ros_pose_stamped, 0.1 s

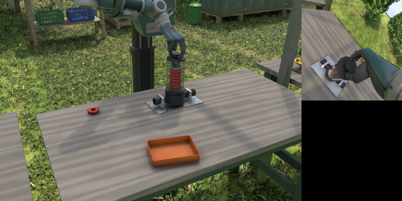R 386 -11 261, -1 1 -100, 91 41 0, 40, tips 16 21 124, 25 75 125, 7 75 125, -10 43 56, -22 42 51. Base. Camera 1605 -613 738, -82 32 -47, 37 93 -1
pose: {position: {x: 0.3865, y: -0.0108, z: 0.2605}, orientation: {x: -0.541, y: -0.841, z: -0.001, w: 0.005}}
gripper: {position: 0.0396}
thumb: {thumb_x: 0.0156, thumb_y: 0.0208, thumb_z: 0.1240}
index: {index_x: 0.0250, index_y: 0.0755, index_z: 0.1252}
middle: {middle_x: 0.0066, middle_y: 0.0754, middle_z: 0.1250}
ring: {ring_x: -0.0100, ring_y: 0.0431, ring_z: 0.0557}
little: {little_x: -0.0220, little_y: 0.0420, little_z: 0.0509}
base: {forward: 0.0000, left: 0.0000, turn_left: 0.000}

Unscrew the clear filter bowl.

pose: {position: {x: 0.3872, y: -0.0096, z: 0.2606}, orientation: {x: -0.725, y: -0.688, z: -0.001, w: 0.002}}
gripper: {position: 0.0499}
thumb: {thumb_x: 0.0156, thumb_y: 0.0149, thumb_z: 0.1240}
index: {index_x: 0.0236, index_y: 0.0810, index_z: 0.1252}
middle: {middle_x: 0.0066, middle_y: 0.0804, middle_z: 0.1250}
ring: {ring_x: -0.0100, ring_y: 0.0416, ring_z: 0.0597}
little: {little_x: -0.0215, little_y: 0.0410, little_z: 0.0544}
